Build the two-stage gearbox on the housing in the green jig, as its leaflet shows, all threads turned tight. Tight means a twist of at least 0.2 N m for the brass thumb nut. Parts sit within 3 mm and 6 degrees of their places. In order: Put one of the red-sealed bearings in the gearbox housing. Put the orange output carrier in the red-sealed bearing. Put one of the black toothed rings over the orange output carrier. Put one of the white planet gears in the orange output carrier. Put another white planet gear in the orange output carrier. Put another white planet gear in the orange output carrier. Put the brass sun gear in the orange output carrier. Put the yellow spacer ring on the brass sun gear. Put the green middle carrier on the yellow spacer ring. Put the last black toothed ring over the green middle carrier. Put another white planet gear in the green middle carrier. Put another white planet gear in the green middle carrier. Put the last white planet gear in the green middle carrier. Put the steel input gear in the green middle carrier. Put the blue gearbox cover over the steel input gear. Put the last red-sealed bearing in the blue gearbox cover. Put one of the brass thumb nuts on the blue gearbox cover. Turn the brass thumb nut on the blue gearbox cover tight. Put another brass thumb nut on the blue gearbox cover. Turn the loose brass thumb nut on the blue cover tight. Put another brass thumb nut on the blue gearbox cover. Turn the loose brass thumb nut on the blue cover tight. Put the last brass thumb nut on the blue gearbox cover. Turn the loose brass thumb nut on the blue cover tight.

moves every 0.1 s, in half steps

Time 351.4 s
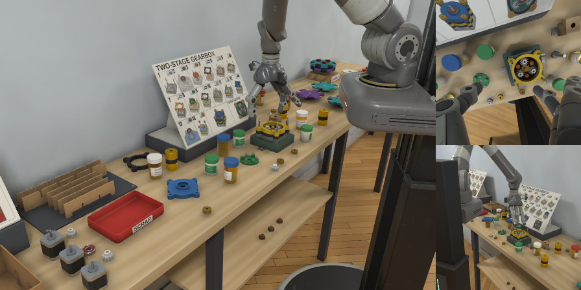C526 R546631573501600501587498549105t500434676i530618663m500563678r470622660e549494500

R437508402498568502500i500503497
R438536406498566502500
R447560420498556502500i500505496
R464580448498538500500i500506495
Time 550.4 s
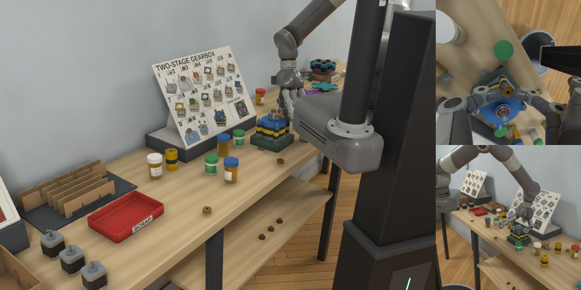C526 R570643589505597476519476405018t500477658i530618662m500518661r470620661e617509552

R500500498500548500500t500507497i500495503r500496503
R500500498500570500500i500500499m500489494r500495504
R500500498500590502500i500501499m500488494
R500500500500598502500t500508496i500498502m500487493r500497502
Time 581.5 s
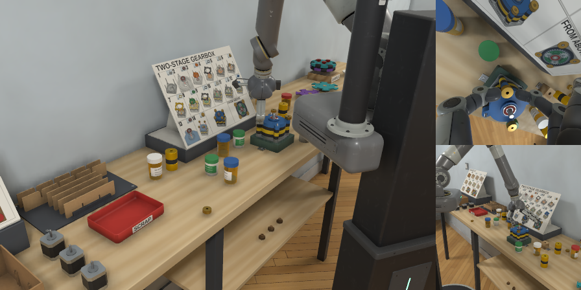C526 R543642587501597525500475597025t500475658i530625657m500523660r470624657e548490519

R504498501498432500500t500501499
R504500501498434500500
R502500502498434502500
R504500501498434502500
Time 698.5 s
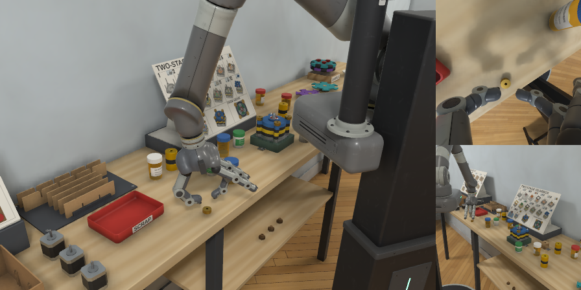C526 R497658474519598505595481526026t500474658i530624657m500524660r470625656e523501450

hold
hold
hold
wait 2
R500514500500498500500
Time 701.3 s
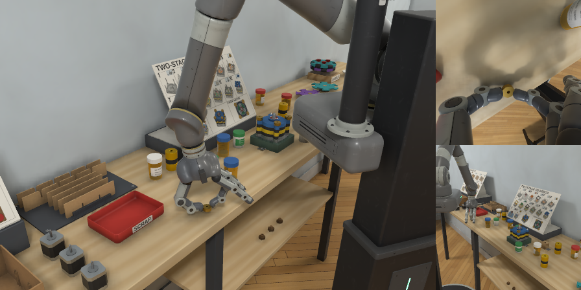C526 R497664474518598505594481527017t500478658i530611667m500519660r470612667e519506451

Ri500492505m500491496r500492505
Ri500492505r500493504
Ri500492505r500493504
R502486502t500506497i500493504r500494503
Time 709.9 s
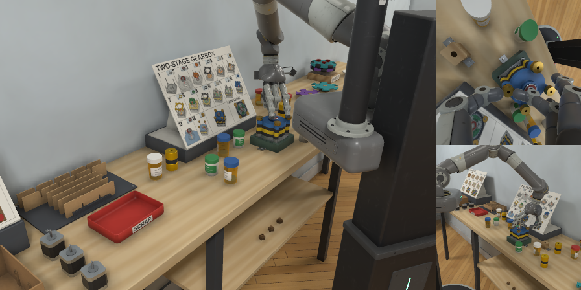C526 R556641601505597478519477405016t500479658i530595676m500519661r470595676e537519536

hold
hold
R502500500500498500500t500505498m500489493
R502502500500494500500t500502499m500495497
R502502500500486498500t500499500m500501500
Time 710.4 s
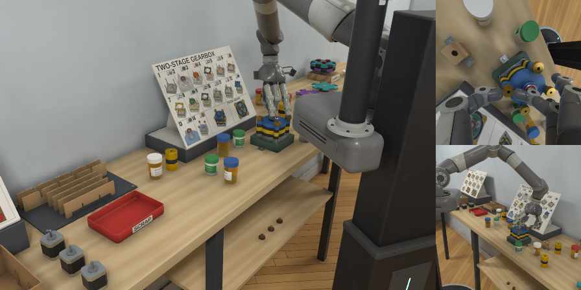C526 R556642601506597478522477405017t500479658i530595676m500519661r470595676e537518536

R502502500500472498500t500498500m500502500
R502502498498440500500t500496500m500504500
R499500496498408500500m500504500
R497500496498396500500t500497500
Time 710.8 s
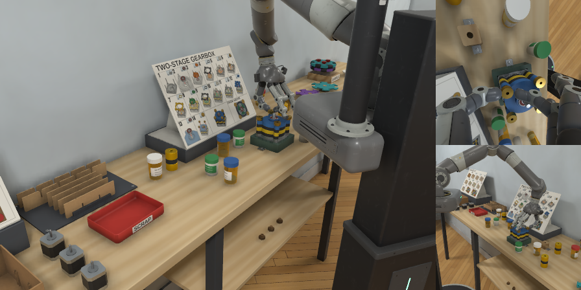C526 R556642601517597484568476430024t500475658i530595676m500522661r470595676e537516534

R497500496498394500500
R500500498500394500500
R500498498500396500500
R500498498500396498500
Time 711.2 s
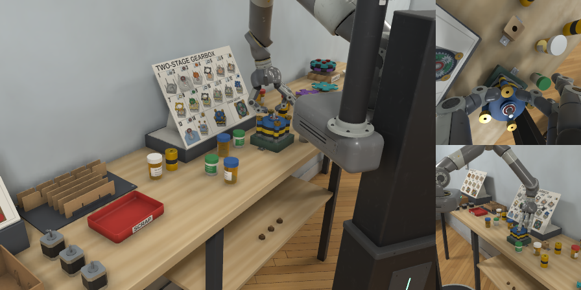C526 R556642601524597500597476502026t500474658i530595676m500523661r470595676e539508530

R502498500502398498500
R500500500502416500500t500501500i500511494r500511494
R500500498500440500500i500517491r500519489
R500498500500468500500i500517490m500500499r500520488
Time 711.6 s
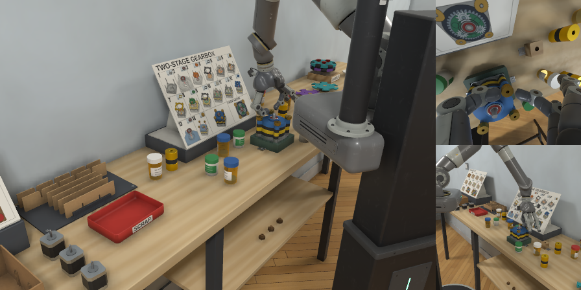C526 R556642601520597514580475555025t500475658i530608670m500523661r470608669e545500528

Ri500514491r500516489
Ri500512491r500510492
Ri500510492r500508494
Rr500505496
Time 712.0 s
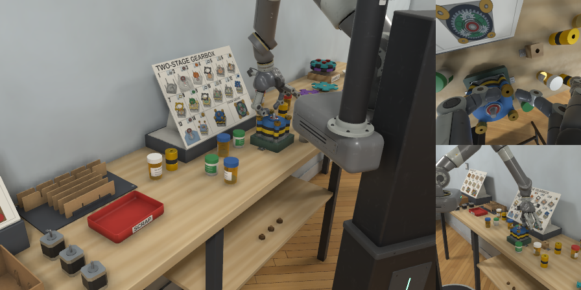C526 R556642601520597514579476556025t500475658i530622659m500523660r470623658e546499528

Ri500504497
hold
Rr500504496
Rr500505496
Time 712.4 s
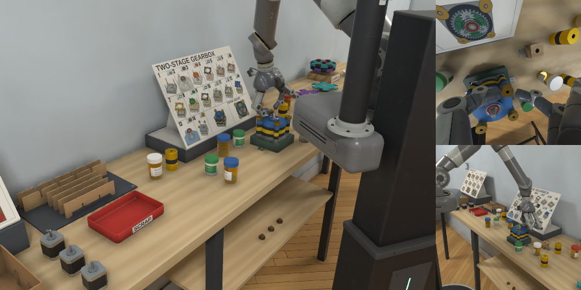C526 R556642601520597514579476556025t500475658i530625657m500523660r470621660e546499528

hold
hold
Rt500505500m500495500r500501499
hold
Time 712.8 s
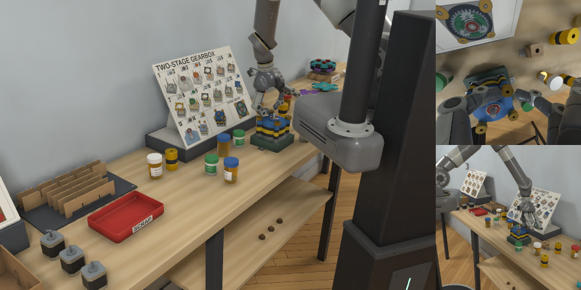C526 R556642601520597514579476556021t500476658i530625657m500521660r470625657e546499528

Rt500500499m500495500
Rt500499499m500495500
Rt500500499m500499499
Rt500503499i500499501m500497498r500498502
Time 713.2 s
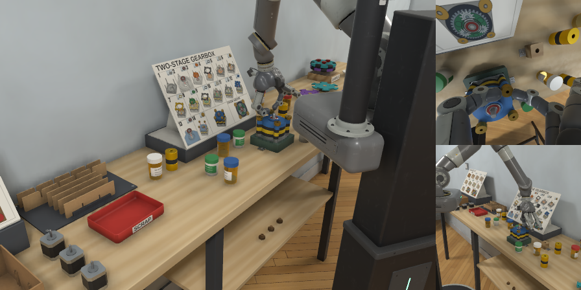C526 R556642601520597514579476556018t500476658i530625657m500517660r470625657e546499528

Rt500505498i500495504m500495497r500494505
Rt500506498i500491508m500493497r500493506
R502500500500502500500t500505498r500492506
R502500500500508500500t500506498i500492506r500492506
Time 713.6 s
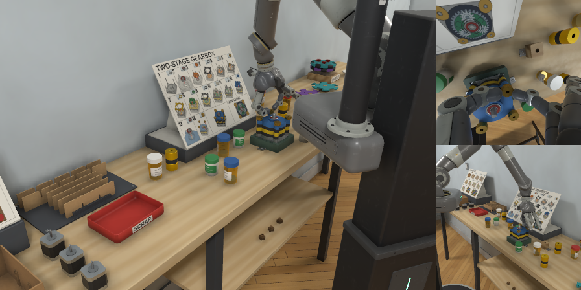C526 R556642601520597514580476555018t500476658i530616664m500517660r470616664e546499528

R502502500500524500500i500492506m500492496r500492506
R502502500500546500500i500492505r500492505
R502502500500570500500i500493505r500492505
R502502502500594500500r500492505e472540511
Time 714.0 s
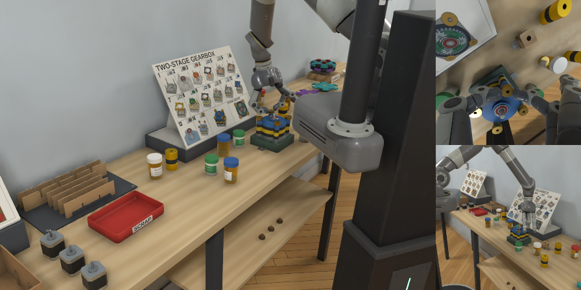C526 R556642601524597504596476517018t500477658i530608671m500518660r470606670e541503528

R502502502500606500500i500496502r500492505
R502502502500610500500i500501499r500493504
R502502502500612500500i500501499r500496502
R504502501500612500500i500497501
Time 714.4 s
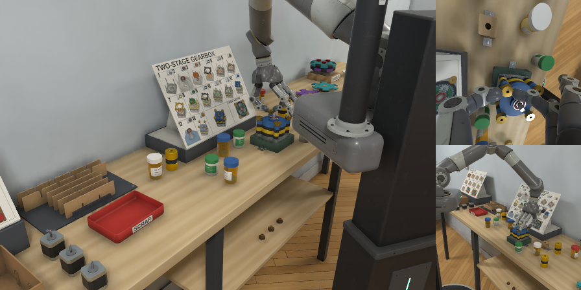C526 R556642601519597485576476439018t500477658i530606671m500518660r470599675e537513532

R504502499500610500500r500498500
R504502499500610500500i500495502r500498501
R504502499500612500500i500495503r500497501
R504502499500612500500i500494503r500497501
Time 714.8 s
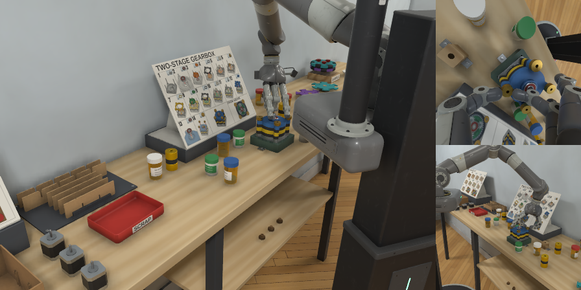C526 R555642601501597476504476403018t500477658i530599675m500518660r470596676e537519537

R504502499500610500500
R504502497498610500500
R504502497498600500500e480518490
R504502497500580500500e458540479
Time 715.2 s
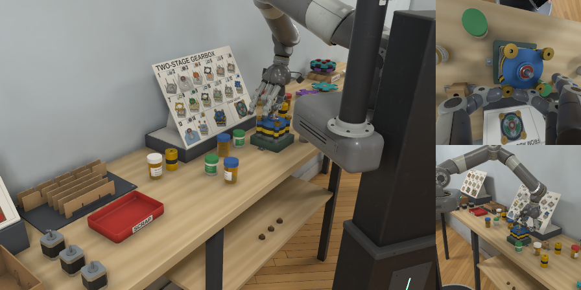C526 R555642601483597482435476428018t500477658i530596676m500518660r470594676e535522536

R504502497500552500500e458542479
R502502498
R502502498500504500500
hold
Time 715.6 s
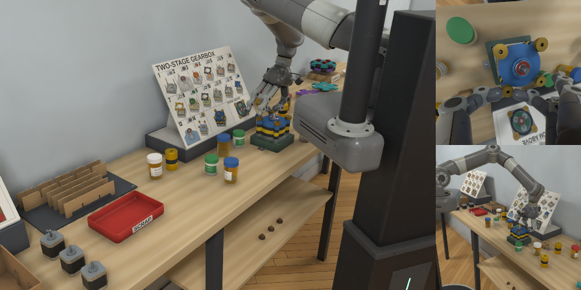C526 R555642601481597485424476440018t500477658i530596676m500518660r470594676e530528533

hold
R500500500
hold
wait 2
R502500498500498500500t500503498m500495497e496506499
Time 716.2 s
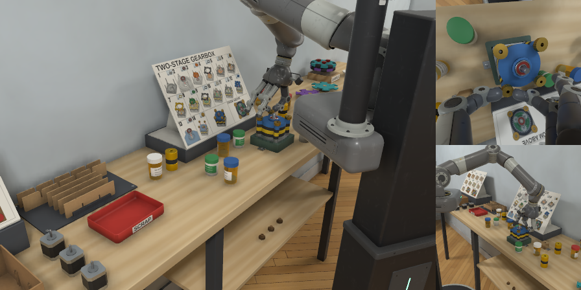C526 R555642601481597485424476439018t500477658i530596676m500518660r470594676e530528533

R502502498500494500500t500501500m500499500e491514498
R502502498500486500500t500499500m500501500e492518499
R502500498500472500500t500497500m500503500
R500500500500442498500t500496500m500504500
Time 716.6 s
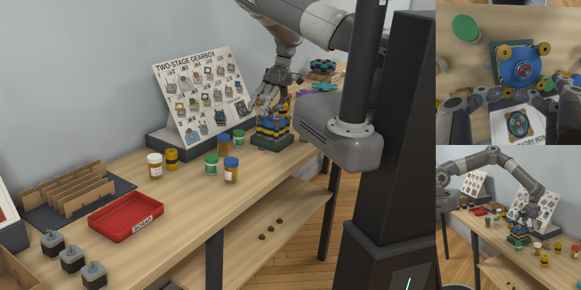C526 R556642601483597483432476431019t500476658i530596676m500519660r470594676e528530533

R498500500500414498500
R498500500500400500500t500499500i500510495m500503500r500510495
R498500500500398500500t500501500i500517491m500501500r500519489
R500500500500400500500i500518489r500520488e508478497
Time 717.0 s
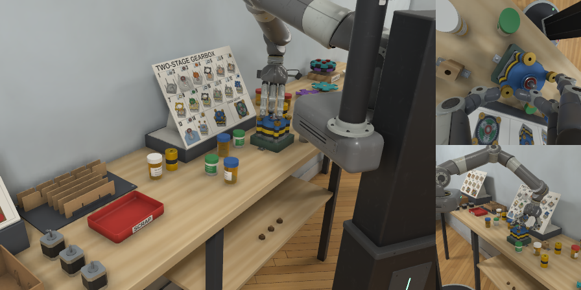C526 R556642601499597476495476403025t500474658i530605672m500523661r470603672e531527535

R500500500500400500500i500513491r500518488
R498498500500400498500t500501500i500509493r500512492
R498498498500400498500i500508493
R498498498500400500500
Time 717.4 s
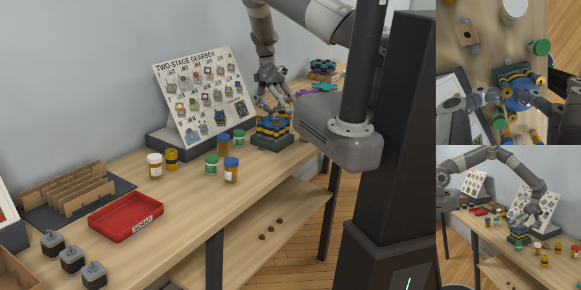C526 R556642601516597482565476428025t500474658i530619662m500522661r470622659e531521532

R500500500502400500500
R502500498502400500500
R500500498500400498500
R500498498500400498500
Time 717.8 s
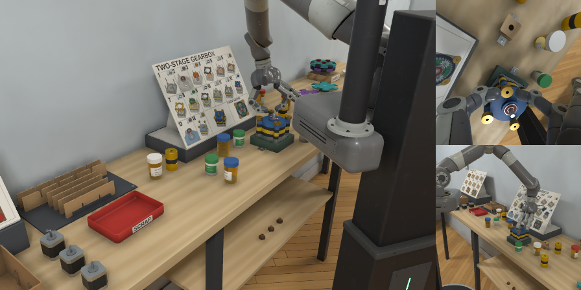C526 R556642601524597498597476495024t500475658i530622659m500522661r470623659e533512527

R500500498502404500500
R502500498502420502500
R502498498500440500500i500501500r500501499
R500498500500468500500i500502499
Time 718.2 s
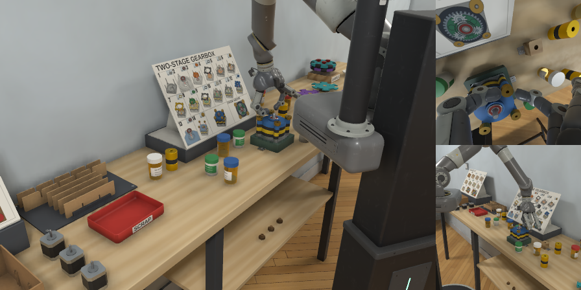C526 R556642601520597513581476553024t500475658i530623658m500522661r470623659e540502525

hold
Rr500501499
Rr500501499
Rt500504500i500500499m500495500r500501499
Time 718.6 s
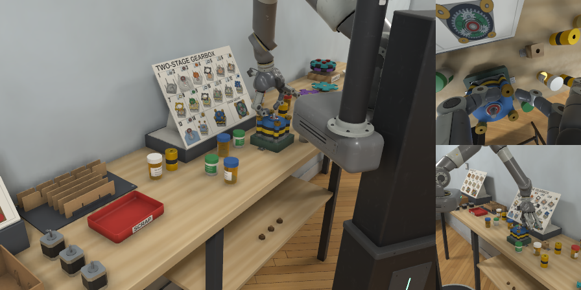C526 R556642601520597514579476556024t500475658i530624657m500522661r470624658e541501525

Rt500505500m500494500r500501499
Rt500501500m500494500
Rt500499499m500494499
Rt500501498i500504496m500497498r500499501
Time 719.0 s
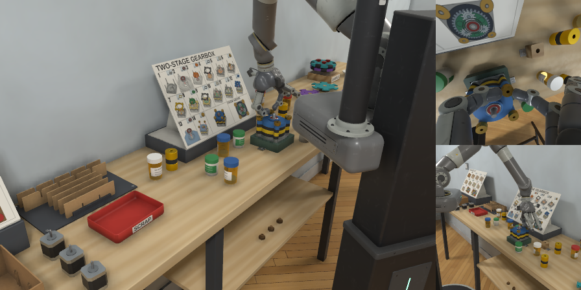C526 R556642601520597514579476556018t500476659i530619662m500517661r470625657e541501525

Rt500504498i500502498m500495497r500495504
Ri500499500m500496497r500493506
R500500500500506500500t500505498i500498501m500494497r500492506
R500500500500516500500t500506498i500498502m500493497r500492506
